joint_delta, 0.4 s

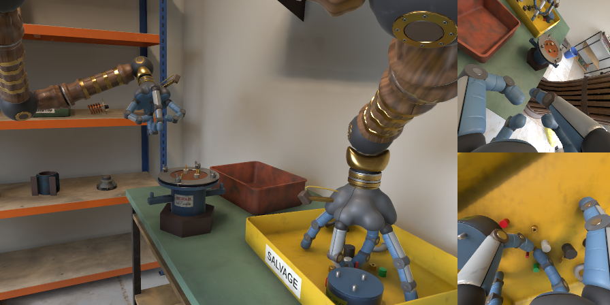R joints 61 81 -117 100 75 -65 42, 619 -372 17, 0 1 -100, 100 4 0, 6, tips 0 -13 163, 122 0 174, 0 12 163, -122 0 174. L joints 87 47 -81 113 101 -99 110, 499 290 219, -11 -76 -65, -10 -64 76, 14, tips 0 0 178, 34 0 132, 0 -34 132, -34 0 132. Torso joints 398. Base. Camera 16 -762 401, 57 79 -22, 82 -58 4

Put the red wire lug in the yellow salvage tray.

R500500500500500500500502t500499500i500500500m500501500r500500500 L500500500500500500500499t500499500i500500500m500500500r500500500
